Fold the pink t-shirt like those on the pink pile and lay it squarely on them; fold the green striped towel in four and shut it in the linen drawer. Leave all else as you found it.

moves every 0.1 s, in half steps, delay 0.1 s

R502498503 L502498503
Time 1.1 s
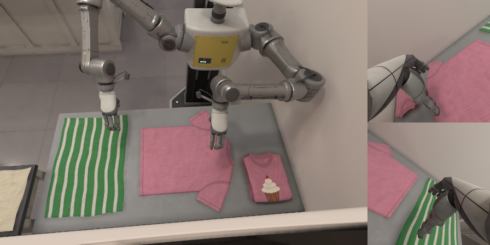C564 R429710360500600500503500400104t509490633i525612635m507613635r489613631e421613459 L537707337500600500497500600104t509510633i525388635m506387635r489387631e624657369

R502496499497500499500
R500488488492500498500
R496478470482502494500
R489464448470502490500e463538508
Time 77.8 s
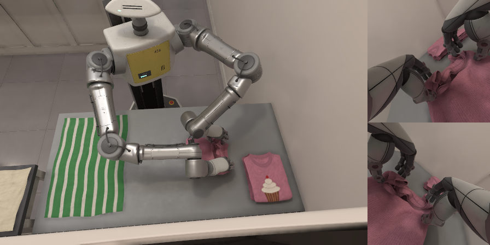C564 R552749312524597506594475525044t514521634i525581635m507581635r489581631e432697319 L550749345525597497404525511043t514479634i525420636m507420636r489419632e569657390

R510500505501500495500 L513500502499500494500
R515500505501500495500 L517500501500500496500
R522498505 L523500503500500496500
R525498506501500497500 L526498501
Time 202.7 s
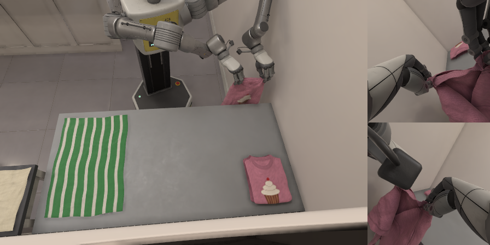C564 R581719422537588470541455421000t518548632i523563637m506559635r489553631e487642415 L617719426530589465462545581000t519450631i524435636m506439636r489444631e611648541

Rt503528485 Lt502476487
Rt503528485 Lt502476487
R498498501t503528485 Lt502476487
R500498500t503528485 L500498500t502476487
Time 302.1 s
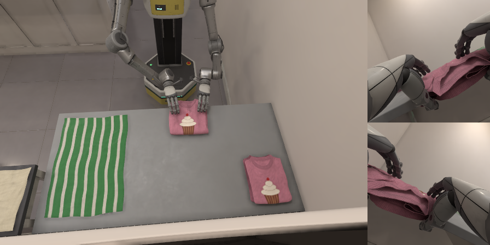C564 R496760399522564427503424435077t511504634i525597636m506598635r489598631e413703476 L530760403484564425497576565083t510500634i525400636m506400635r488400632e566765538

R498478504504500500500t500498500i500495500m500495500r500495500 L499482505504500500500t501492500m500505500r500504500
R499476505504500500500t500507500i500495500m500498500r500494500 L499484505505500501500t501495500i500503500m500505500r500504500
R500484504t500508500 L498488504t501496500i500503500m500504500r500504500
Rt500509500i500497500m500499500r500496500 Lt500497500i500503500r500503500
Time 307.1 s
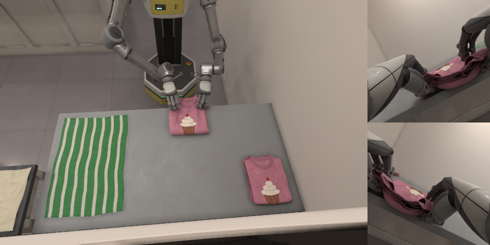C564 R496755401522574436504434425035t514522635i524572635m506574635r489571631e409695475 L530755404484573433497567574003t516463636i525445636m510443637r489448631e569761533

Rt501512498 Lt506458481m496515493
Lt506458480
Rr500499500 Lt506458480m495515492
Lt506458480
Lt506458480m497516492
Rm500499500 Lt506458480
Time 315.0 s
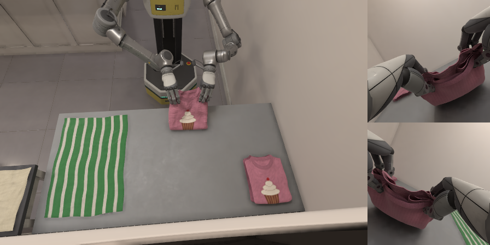C564 R497726394522581446505444418006t517542633i525564635m506564635r489560632e406670474 L531726397484581443496557582002t516463636i526446636m510443638r489448631e586733512

R498444501510498501500t501511496 L500442500511498498500t506457480e513436468
R497450502510498501500t501511496 L499450503509498499500t506457480
R498454504507500500500t501511496 L496452505509498499500t506457480
R498458513507500500500t501511496 L497458511507500500500t506457480
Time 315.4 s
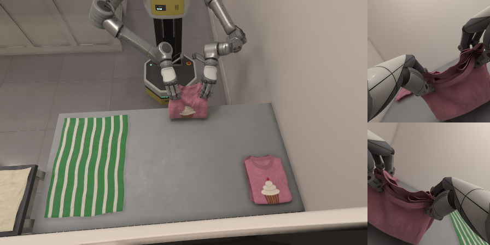C564 R497715394522585452506449414006t517542633i525564635m506564635r489560632e405660476 L531716397484584449495551586002t516463636i526445636m510443638r489448631e589721506

R498460520505498501500t501511496 L497460518507500500500t506457480
R496464528505498501500t501511496e496464509 L498466527507500500500t506457480
R497468534505498501500t501511496m500496499 L496466533506498499500t506457480
R498470539504500500500t501511496 L499470536506498499500t506457480
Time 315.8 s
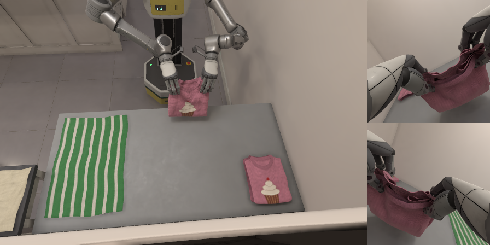C564 R496708398522587456507453412006t517542633i525564635m506564635r489560632e404653478 L530708400484587453494547588002t516463636i526445636m510443638r489448631e590715504

R496474540504500500500t501511496 L498472539t506457480
R499476540504500500500t501512496r500499499 L498474539504500500500t506457480e505494501
R499480540505500501500t501512496 L496478540504500500500t506457480
R498482539t501512496e496476509 L498482539504500500500t506457480
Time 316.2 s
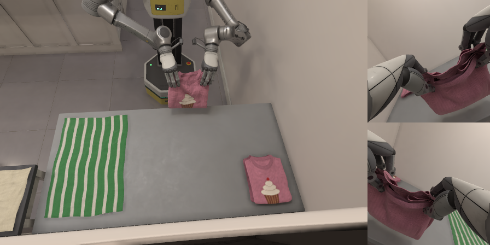C564 R496703406523588459507456410006t517542633i525564635m506564635r489560632e401647480 L530703407485588456493544590002t516463636i526445636m510443638r489448631e592712505

R497484537503498501500t501512496 L499484536503498498500t506457480
R497486534503498501500t501512496 L498486532503498498500t506457480
R496490528t501512496 L496488528t506457480
R497492518503500501500t501512496 L496492521t506457480
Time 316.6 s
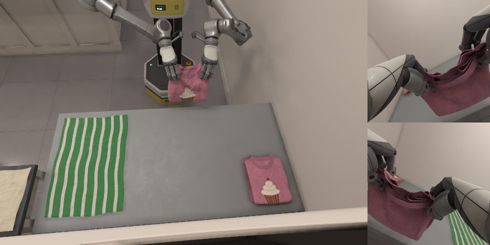C564 R496700413522589461508458410006t517541633i525564635m506564635r489559631e400643482 L530700414486589458493542591002t516463636i526445636m510443638r489448631e594711505

R499496510t501512496 Lt506457480
Rt501512496 L499496503503500501500t506457480
Rt501512496 Lt506457480
Rt501512496 Lt506457480
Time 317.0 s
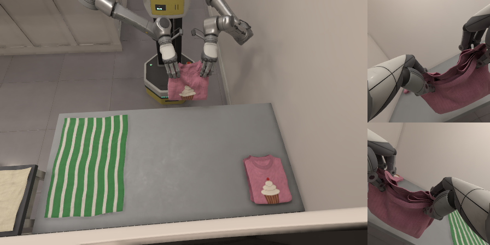C564 R496699415522590462508459409006t517541633i525564635m506564635r489559631e399642483 L530699417486590458493541591002t516463636i526445636m510443638r489448631e595710506

Rt501512495m500496498r500499500 Lt506457480
Rt501512495 Lt506457480
Rt501512496 Lt506457480
Rt501512496 Lt506457480
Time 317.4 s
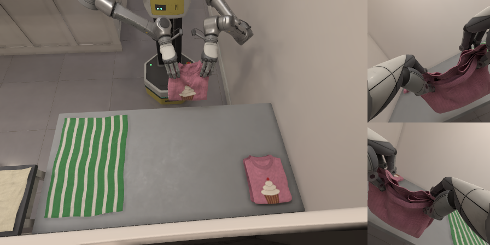C564 R496699415522590462508459409006t517541633i525564635m507563635r489559631e399642483 L530699417486590459493540591002t516463636i526445636m510443638r489448631e595710505

Rt501512496 Lt506457480
Rt501512496 Lt506457480
Rt501512496 Lt506457480
Rt501512496 Lt506457480
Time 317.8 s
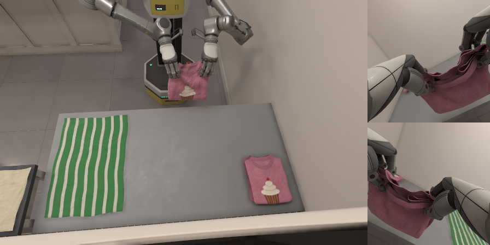C564 R496699415522590462508459409006t517541633i525564635m507563635r489559631e399642483 L530699417486590459493540591002t516463636i526445636m510443638r489448631e595710505

Rt501512496 Lt506457480
Rt501512496 Lt506457480
Rt501512496 Lt506457480
Rt501512496 Lt506457480
Rt501512496 Lt506457480
Rt501512496 Lt506457480 B503499501
Rt501512496 Lt506457480 B507497503
Rt501512496 Lt506457480 B513495505
Rt501512496 Lt506457480 B518493507
Rt501512496 Lt506457480 B524491509
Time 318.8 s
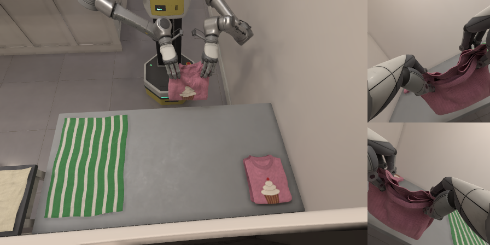C564 R497699413522590462508459409006t517541633i525564635m507563635r489559631e399642479 L531699415486590459492541591002t516463636i526445636m510443638r489448631e595710504

Rt501512496 Lt506457480 B528489511
Rt501512496 Lt506457480 B533488512
Rt501512496 Lt506457480 B537486514
Rt501512496 Lt506457480 B541485516
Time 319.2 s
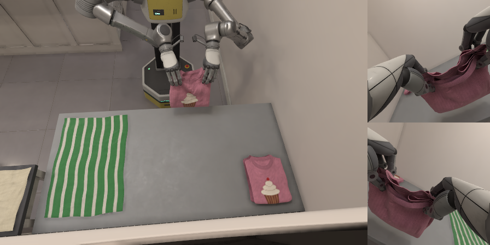C564 R498699402523590463511459409006t517541633i525564635m507563635r489559631e399642466 L532699405487590458489540591002t516463636i526445636m510443638r489448631e594710496

Rt501512496 Lt506457480 B544483517
Rt501512496 Lt506457480 B549482518
Rt501512496 Lt506457480 B552481519
Rt501512496 Lt506457480 B554481520
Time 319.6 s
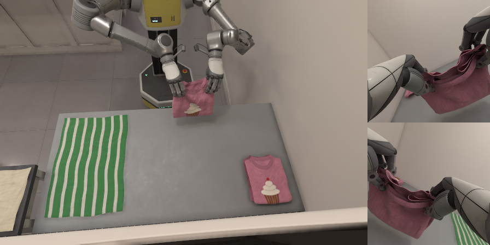C564 R502699385525590464515459410006t517541633i525564635m507563635r489559631e400642444 L536699390489590458485540590002t516463636i527445636m510443638r489448631e593710483

Rt501512496 Lt506457480 B555480521
Rt501512496 Lt506457480 B557479522
Rt501512496 Lt506457480 B558478523
Rt501512496 Lt506457480 B559478523
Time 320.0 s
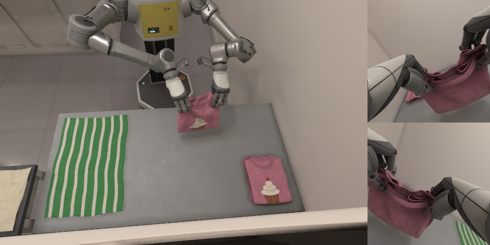C564 R508699364527590465521459411006t517542633i525564635m507563635r489559631e403642417 L542699370492590457480540589002t516463636i527445636m510442638r489448631e593710467

Rt501512496 Lt506457480 B559478522
Rt501512496 Lt506457480 B559479522
Rt501512496 Lt506457480 B558479522
Rt501512496 Lt506457480 B557479522
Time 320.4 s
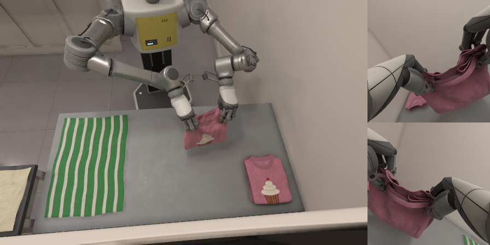C564 R516699341529590467526459412006t517542633i525564635m507563635r489559631e408642388 L549699350495590457474540588002t516463636i527445636m510442638r489448631e594710450

Rt501512496 Lt506457480 B554480521
Rt501512496 Lt506457480 B552481520
Rt501512496 Lt506457480 B550482519
Rt501512496 Lt506457480 B547483517
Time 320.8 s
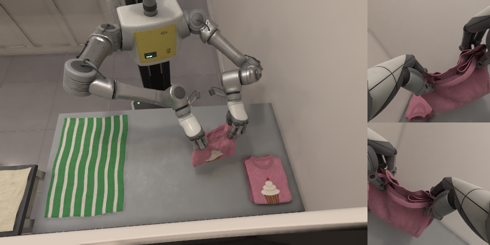C564 R525699321531590469532459414006t517542633i525564635m507563635r489559631e414642361 L557699332497590457469540586002t516463636i527445636m510442638r489448631e596710435

Rt501512496 Lt506457480 B543484516
Rt501512496 Lt506457480 B539485515
Rt501512496 Lt506457480 B534487514
Rt501512496i498491498 Lt506457480 B530489511
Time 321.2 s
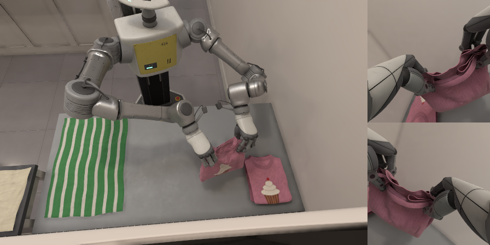C564 R533700305533590471536459416006t517542633i525564635m507563635r489559631e420642339 L564699317499590457465540584002t516462636i527445636m510442638r489448631e599710422

Rt501512496 Lt506457480 B525490509
Rt501513495 Lt506457480 B520492508
Rt501513495i499491497m500495499r500499500 Lt506457480 B515494506
Rt501513495 Lt506457480 B510496504
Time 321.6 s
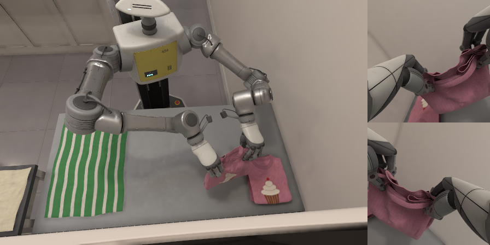C564 R537700296534590472538459417006t517541634i525563636m507563635r489559631e424642327 L569699309501590457462540583002t516462636i527445636m510442638r489448631e600710414

Rt501513495 Lt506457480 B505498502
Rt501514495i499490497 Lt506457480
Rt501514495 Lt506457480
Rt501514495m499495498 Lt506457480
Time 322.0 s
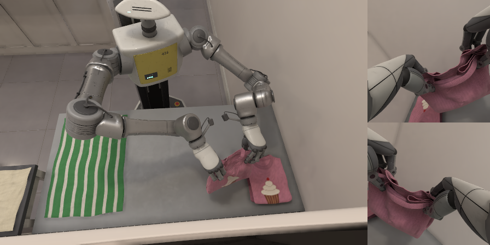C564 R539699294534590472539459417005t517541633i525563636m507563635r489558631e425642324 L570699307501590457462540583002t516462636i527445636m510442638r489448631e601710413

Rt501514495r500499500 Lt506457480
Rt501514495 L497500499t506457480
Rt501514495 Lt506457480
Rt501515495 Lt506457480
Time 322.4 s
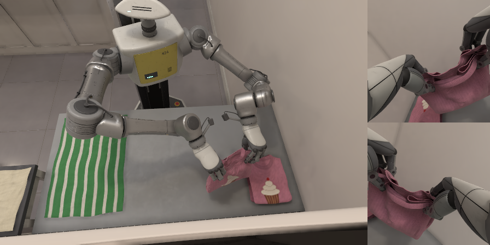C564 R539699294534590472539459417005t517541634i526562636m506563635r489558631e425642324 L570699307501590457462540583002t516462636i527445636m510442638r489448631e601710413

Rt501515495 Lt506457480
Rt501515495 Lt506457480
Rt501515495 Lt506457480
Rt501515495r500499500 Lt506457480
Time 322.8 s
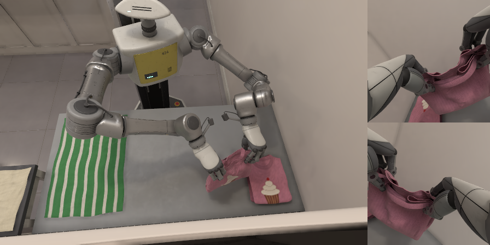C564 R539699294534590472539459417005t517541634i526562636m506563635r489557631e425642324 L570699307501590457462540583002t516462636i527445636m510442638r489448631e601710413

Rt501515495 Lt506457480
Rt501515495m500494498 Lt506457480
Rt501515495 Lt506457480
Rt501515495 Lt506457480
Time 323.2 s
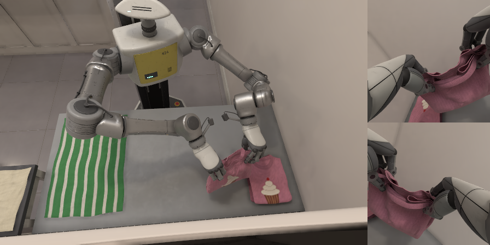C564 R539699294534590472539459417005t517541634i526562636m506562635r489557631e425642324 L570699307501590457462540583002t516462636i527445636m510442638r489448631e601710413

Rt501515494i498490496r500499500 Lt506457480
Rt501516494 Lt506457480
Rt501516494 Lt506457480
Rt501516495 Lt506457480
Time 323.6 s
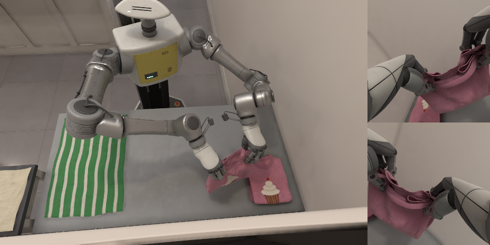C564 R539699294534590472539459417005t517541634i525562636m506562636r489557632e425642324 L570699307501590457462540583002t516462636i527445636m510442638r489448631e601710413

Rt501516495 Lt506457480
Rt501516495 Lt506457480
Rt501516494 Lt506457480
Rt501516494i498489496 Lt506457480
Rt501516494 Lt506457480
Rt501515494 Lt506457480
R498498501t501515494 L498498501t506457480
R503496501t501516494 L504496500t506457480
R510494501t501516494 L511494498499500498500t506457480
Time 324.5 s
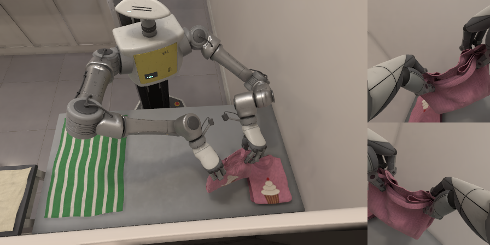C564 R539699294534590472539459417005t517541634i525563636m506562636r489556632e425642324 L570699307501590457462540583002t516462636i527445636m510442638r489448631e601710413

R516494500499500498500t501516494 L517492497500498496500t506457480
R521492499t501516494 L521492496t506457480
R524492497497498499500t501516494 L526492493500498496500t506457480
R531490497497498499500t501516494 L531492493500498496500t506457480
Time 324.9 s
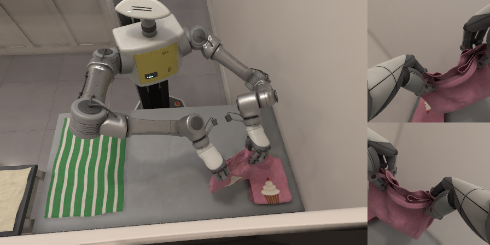C564 R543698293534589471538459417005t517541634i525563636m506562636r489556632e428642324 L575698306503590457462541583002t516462636i527445636m510442638r489448631e601709413

R535490495496498498500t501516494 L534490491499498494500t506457480
R536490494t501516494 L539490490499496494500t506457480
R540490492496500498500t501516494e541506506 L544490487499496494500t506457480e502496499
R544490492496500498500t501516494e545506508 L544490485499496494500t506457480
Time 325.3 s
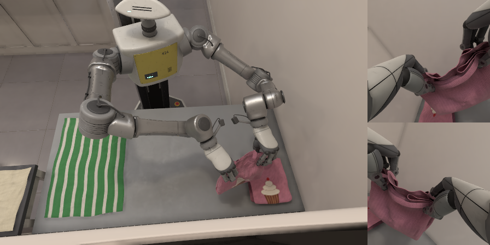C564 R550697291535589470539457419005t517541634i525563636m506562636r489556632e434643324 L583697303507590456462543582002t516462636i527445636m510442638r489448631e603707414

R546492491495498496500t502517494m500494497e546512507 L548492483498498492500t506457480
R547494488495498496500t502517494 L550492481498496492500t506457480e510476505
R549494489t502518493i498488496m500493497 L551494480498496492500t506457480e514466508
R551494488495500499500t502522492i497486495m500492497 L553492479498496492500t506457480e508474502
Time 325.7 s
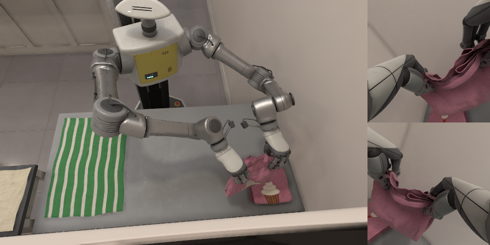C564 R561696289537587468539454420005t517541634i525563636m507562636r489556632e443644326 L593696299513589456462546580002t516462636i527445636m510442638r489448631e604704415

R553494487493500497500t503525489i497484493m499491496 L552496478498496492500t506457480e504478500
R553496484493500497500t503528487i497482492m499490495 L555496476497496490500t506457480e505470497
R554498481495500496500t504531485i497480492m499489495r500499500 L558498472497496490500t506457480e503476498
R557500479492500495500t504533484i497479491 L558498469495498491500t506457480e501476495
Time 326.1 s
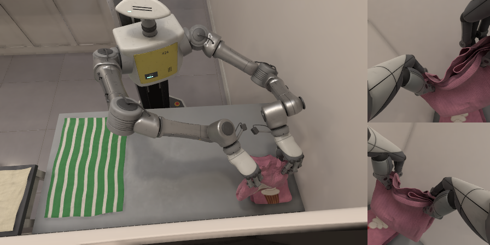C564 R572695286538586465539451422004t517542634i525563636m506562636r489556632e453648329 L605696294519587455463549579002t516462636i527445636m510442638r489448631e606698416

R561502477492500495500t504533484 L559502466495498491500t506457480e498476489
R558504476492500495500t504533484m500488495 L557502467497496490500t506457480e494476483
R554504477492500495500t504533483r500498499 L553506468497496490500t506457480e493474481
R548504478t504533483i493480491 L547504469497498490500t506457480e492472479
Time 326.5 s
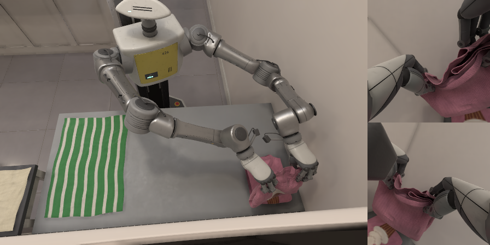C564 R585696281540584462538447424003t517542634i529561636m507563636r489556632e466654334 L618696287525585454464553577002t516462636i527445636m510442638r489448631e606692414

R538506482495500496500t504533483m499487494 L540506473496498493500t506457480m495517491e491480482
R531506486t504533484 L533506477497498495500t506457480e489482478
R523508491496500498500t504533484 L525506483t506457480
R516510495t504533484i494479491 L516508488t506457480
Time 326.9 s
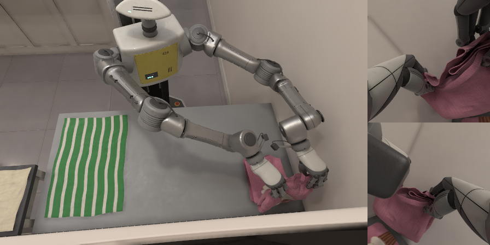C564 R594698277541582460537445425003t517543634i528562636m507562636r489556632e476662339 L627698282529583452465555576002t516462636i527445636m510442638r489448631e605687411

R509518499t504533484 L509516492499500498500t506457480
R504524500t503525489i494484493m499489495 L507522493t506457480
R503526501t502517494i494489496m499492497 L505526497t506457480
R500524500t502516494 L503526498t506457480
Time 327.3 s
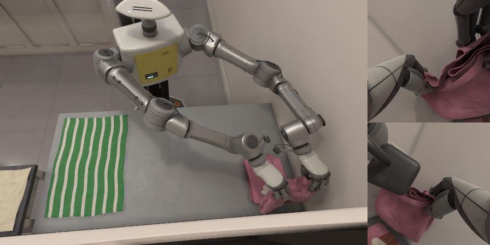C564 R597703276541582459537444425004t517542634i526562636m507562636r489556632e480667342 L630702279529583452466556576002t516462636i527445636m510442638r489448631e604688410

R498520501t502516494 L500522500t506457480
R497514502t502517494 L498516501t506457480e496500493
Rt502517494 Lt506457480e497496495
Rt502517494 Lt506457480
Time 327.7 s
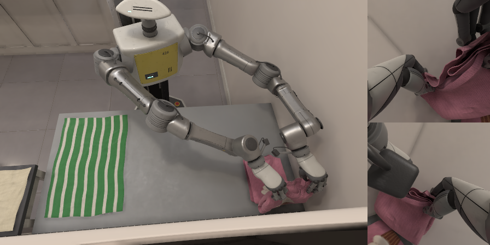C564 R598707275541582459537444426004t517541634i525562636m506561636r489555631e481671342 L631707279529583452466556576002t516462636i527445636m510442638r489448631e604689410

Rt502517494 Lt506457480
Rt502517494 Lt506457480
Rt502517494 Lt506457480
Rt502517494 Lt506457480
R492496502t502517494 Lt506457480
R490496503t502517494 L494496501t506457480
Rt502517494 Lt506457480
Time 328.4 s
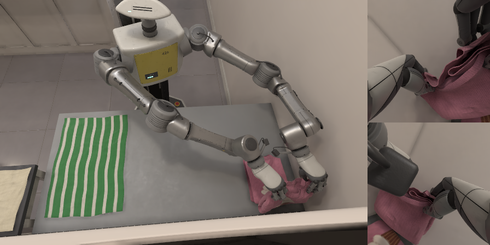C564 R597707275541582459537444426004t517541634i525562636m506561636r489555631e481671342 L631707279529583452466556575002t516462636i527445636m510442638r489448631e604689410

Rt502517494 Lt506457480
Rt502517494 Lt506457480
Rt502517494 Lt506457480
Rt502517494 Lt506457480
Rt502517494 Lt506457480
Rt502517494 Lt506457480
Rt502517494 Lt506457480
Rt502517494 Lt506457480
Rt502517494 Lt506457480
Rt502517494 Lt506457480
Rt502517494 Lt506457480
Rt502517494 Lt506457480
Rt502517494 Lt506457480
R494500501t502517494 L496498500t506457480
R493504500t502517494 L495502496t506457480
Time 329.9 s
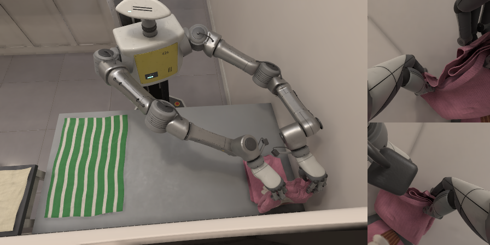C564 R597707276541582459537444426004t517541634i525562636m506561636r489555631e481671342 L631707279529583452466556576002t516462636i527445636m510442638r489448631e604689410

R492508498499502498500t502517494 L495506491500502500500t506457480
R489510497t502517494 L493508488t506457480
R490512499500502500500t502517494 L492510491500502500500t506457480
R492510502t502517494 L492508495499502498500t506457480
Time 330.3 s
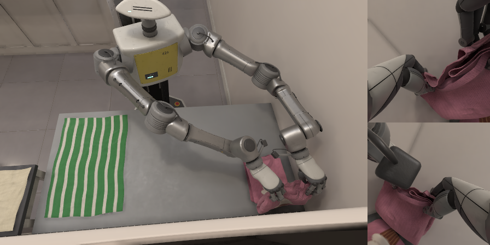C564 R596709275541581459536444425004t517541634i525562636m506561636r489555631e480673341 L630709277529583452466556576002t516462636i527445636m510442638r489448631e603689408

R495510510t502517494 L495508503t506457480
R494510518t502517494 L496510512500500500500t506457480
R494510525t502517494 L496510521t506457480
R494508532503500501500t502517494e503498501 L495510531503500501500t506457480
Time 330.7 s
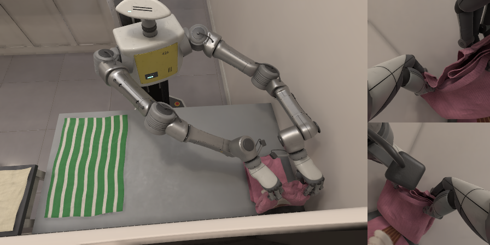C564 R596712276541581459536444425004t517541634i525562636m506561636r489555631e480674341 L630711277528583452467556576002t516462636i527445636m510442638r489448631e603690408

R493508539504500502500t502517494e501488502 L495508538t506457480
R494508544t502519494 L495508543503500501500t506457480
R494510544503500501500t502517494 L498510546503500501500t506457480
R494514541504500502500t502517494 L497514544504500502500t506457480
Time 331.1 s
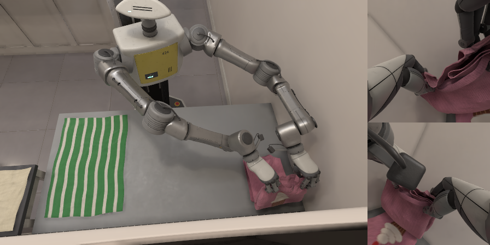C564 R596714284540582460536446424004t517541635i525562636m506561636r489555631e479671340 L629713285528584453467555577002t516462636i527445636m510442638r489448631e606692415

R495516538504500502500t502517494 L494518541t506457480
R496518535505500501500t502517494 L493518539504502502500t506457480
R494522536505502501500t502517494 L495520538505502501500t506457480
R493524535t502517494 L495522538505502501500t506457480
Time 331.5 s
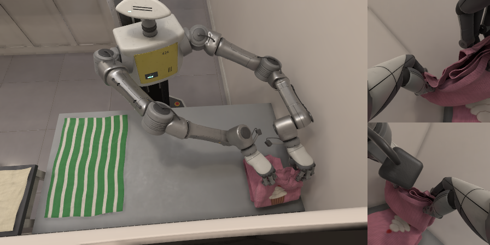C564 R595718292539584462536448422004t517541635i525562636m506561636r489555631e478671339 L629717293527585454467553578002t516462636i527445636m510442638r489448631e610693423

R495526534504502502500t502517494e510510508 L494526536t506457480
R495528531t502517494e512512509 L496528535504502502500t506457480
R495528531504502502500t502517494e512514509 L496528533505502501500t506457480e504518518
R496530528504502502500t502517494e510518508 L495528531505502501500t506457480e503516517
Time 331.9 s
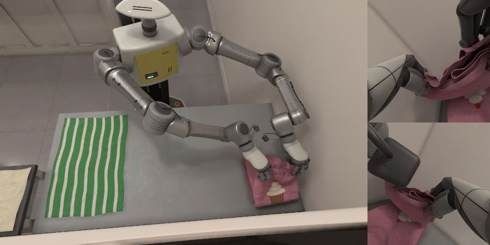C564 R595724298537585464536450421004t517541635i525562636m506561636r489555631e479672340 L629723301525586457467550580002t516462636i527445636m510442638r489448631e612695430

R496530524505502501500t502517494 L493532527505502501500t506457480
R495530522505502501500t502517494 L497530525504502502500t506457480
R495532522t502517494 L496532524504502502500t506457479
R496532521504502502500t502517494 L497532523t506457479
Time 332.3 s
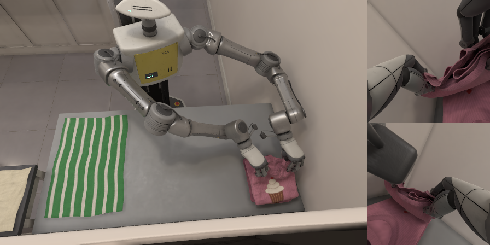C564 R594731303536587466536454419004t517541635i525562636m506561636r489555631e480675340 L628730306524588459467547582002t516462636i527445636m510442638r489448631e614697434

R497530518t502517494 L495530519505500501500t506457480
R496528516504500502500t502517494 L497530518505500501500t506457480
R496528512503500501500t502517494e510520508 L497528514505502501500t506457480
R497526511503500501500t502517494e511518510 L497526514t506457479
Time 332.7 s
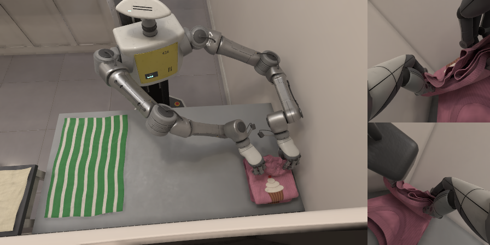C564 R594737306534588468536456418004t517541635i525562636m506561636r489555631e481679341 L628737310523589461467544583002t516462636i527445636m510442638r489448631e614699437

R497524511503500501500t502517494e512520509 L497524511503500501500t506457479
R496522509503500501500t502517494e507518507 L497522511503500501500t506457479
R495518508503500501500t502517494 L498520508503500501500t506457479
R497516507503500501500t502517494 L497518507503500501500t506457480
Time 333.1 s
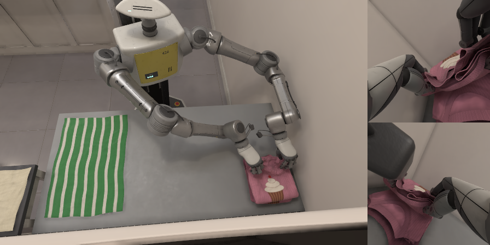C564 R594743308534589470536458417004t517541635i525562636m506561636r489555631e482681342 L628743312522590463467542585002t516462636i527445636m510442638r489448631e614701439

R499514505t502517494 L496516505t506457480
R498512504t502517494 L498512504t506457479
R496510505t502517494 L498510504503500501500t506457479
Rt502517494 Lt506457479
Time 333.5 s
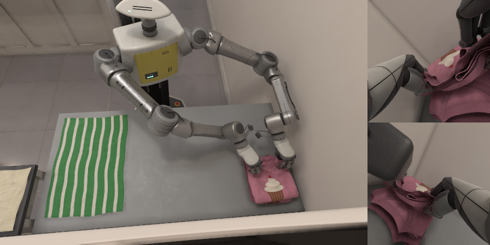C564 R594746309534589470536459416004t517541635i525562636m506561636r489555631e482684343 L628746313521591464467541585002t516462636i527445636m510442638r489448631e614702439

R497500502t502517494 Lt506457479
Rt502517494 Lt506457479
R498498501503500501500t502517494 Lt506457479
Rt502517494 Lt506457479
Rt502517494 Lt506457480
